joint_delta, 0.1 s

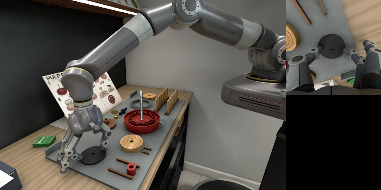R joints -55 63 13 63 -32 65 -33, 395 623 37, 0 0 -100, 9 100 0, 66, tips 0 -48 176, 30 98 175, 0 42 178, -30 99 175. Torso joints 797. Base. Camera -89 778 429, 71 -61 -35, -65 -76 -2

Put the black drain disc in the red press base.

R500495500500499508497485t500517497i500496502m500473493r500499501 B500500500
